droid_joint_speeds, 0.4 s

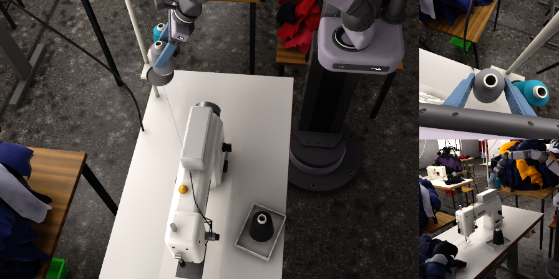R joints 67 36 56 -7 54 13, 293 -615 1057, 13 -54 -83, -98 -22 -1, 68. Torso joints 730. Camera 1148 -246 2012, -50 -15 -85, -15 99 -8

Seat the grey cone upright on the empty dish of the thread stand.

[0.01, 0.20, -0.13, 0.00, -0.08, 0.00, 0.55, 0.000]
